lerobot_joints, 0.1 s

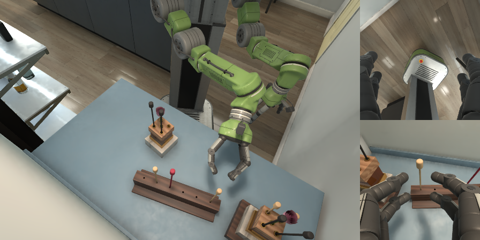R joints -36 28 28 49 110 79 -57, 734 62 1030, 83 -23 -50, -27 -96 0, 34, tips 19 -25 147, 18 25 147, -18 24 146, -18 -24 146. L joints 15 -32 72 71 121 147 -138, 415 285 906, 0 -1 -100, 44 -90 0, 126, tips 18 74 147, 18 -74 147, -18 -74 147, -18 74 147. Torso joints 738. Base. Camera 944 -91 1580, -56 3 -83, -5 100 7
{"right_j1.pos": -35.6, "right_j2.pos": 28.4, "right_j3.pos": 27.8, "right_j4.pos": 48.8, "right_j5.pos": 110.4, "right_j6.pos": 78.7, "right_j7.pos": -57.2, "right_grip.pos": 27, "right_thumb_x.pos": 18.7, "right_thumb_y.pos": -24.9, "right_thumb_z.pos": 146.5, "right_index_x.pos": 18.4, "right_index_y.pos": 25.0, "right_index_z.pos": 146.9, "right_middle_x.pos": -18.4, "right_middle_y.pos": 24.2, "right_middle_z.pos": 146.1, "right_ring_x.pos": -18.4, "right_ring_y.pos": -24.4, "right_ring_z.pos": 146.2, "left_j1.pos": 14.7, "left_j2.pos": -31.8, "left_j3.pos": 72.4, "left_j4.pos": 71.5, "left_j5.pos": 121.0, "left_j6.pos": 146.8, "left_j7.pos": -137.6, "left_grip.pos": 100, "left_thumb_x.pos": 18.4, "left_thumb_y.pos": 74.0, "left_thumb_z.pos": 146.6, "left_index_x.pos": 18.4, "left_index_y.pos": -74.1, "left_index_z.pos": 146.5, "left_middle_x.pos": -18.4, "left_middle_y.pos": -74.1, "left_middle_z.pos": 146.5, "left_ring_x.pos": -18.4, "left_ring_y.pos": 74.1, "left_ring_z.pos": 146.5, "t1.pos": 738.1, "forward.pos": 0.0, "left.pos": 0.0, "turn_left.pos": 0.0}

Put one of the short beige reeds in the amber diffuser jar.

{"right_j1.pos": -34.9, "right_j2.pos": 30.1, "right_j3.pos": 26.4, "right_j4.pos": 47.4, "right_j5.pos": 111.1, "right_j6.pos": 77.0, "right_j7.pos": -56.2, "right_grip.pos": 27, "right_thumb_x.pos": 18.7, "right_thumb_y.pos": -24.8, "right_thumb_z.pos": 147.0, "right_index_x.pos": 18.4, "right_index_y.pos": 25.0, "right_index_z.pos": 146.9, "right_middle_x.pos": -18.4, "right_middle_y.pos": 24.5, "right_middle_z.pos": 146.1, "right_ring_x.pos": -18.4, "right_ring_y.pos": -24.7, "right_ring_z.pos": 146.2, "left_j1.pos": 14.6, "left_j2.pos": -31.7, "left_j3.pos": 72.3, "left_j4.pos": 71.4, "left_j5.pos": 121.0, "left_j6.pos": 146.8, "left_j7.pos": -137.6, "left_grip.pos": 100, "left_thumb_x.pos": 18.4, "left_thumb_y.pos": 74.0, "left_thumb_z.pos": 146.6, "left_index_x.pos": 18.4, "left_index_y.pos": -74.1, "left_index_z.pos": 146.5, "left_middle_x.pos": -18.4, "left_middle_y.pos": -74.1, "left_middle_z.pos": 146.5, "left_ring_x.pos": -18.4, "left_ring_y.pos": 74.1, "left_ring_z.pos": 146.5, "t1.pos": 738.1, "forward.pos": -0.1, "left.pos": 0.1, "turn_left.pos": 0.0}
